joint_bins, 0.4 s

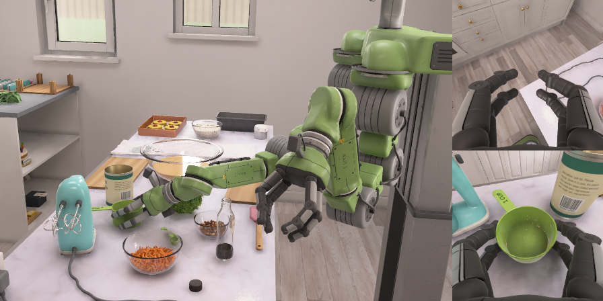R joints -42 38 19 35 107 75 -43, 710 136 938, 82 -21 -53, -25 -97 0, 78, tips 19 -49 147, 18 45 147, -18 44 147, -18 -47 146. L joints 60 -24 82 95 127 139 -143, 304 580 1154, 36 61 -71, 86 -50 0, 31, tips 18 24 147, 18 -23 147, -18 -24 147, -18 23 147. Torso joints 702. Base. Camera 328 1319 1519, 9 -95 -30, -99 -10 3

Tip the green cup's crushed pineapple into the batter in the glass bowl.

128 127 128 128 128 128 128 163 128 120 128 128 143 130 128 142 129 128 112 130 128 128 128 128 128 128 128 62 128 128 128 128 128 128 128 128 128 128 128 128 128 128 128 128
